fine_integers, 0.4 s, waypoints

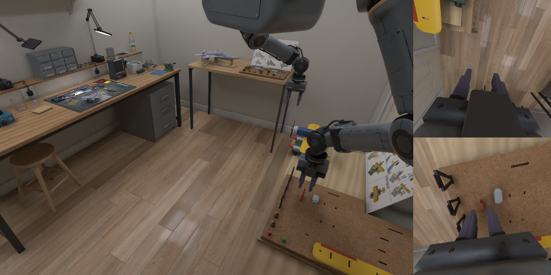R 177 -181 915, 0 -1 -100, 52 -86 1, 25. L 564 274 991, 0 0 -100, -53 85 0, 48. Base. Camera -459 -547 1534, 41 73 -55, 87 -49 1
17749,-18070,91478,30203,8398,-37,2517,56418,27393,99060,-8617,30203,25,4773,0,0,0

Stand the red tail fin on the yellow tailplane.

17795,-18054,87449,30280,8415,-13,2517,56418,27361,99056,-8613,30200,25,4773,0,5,0
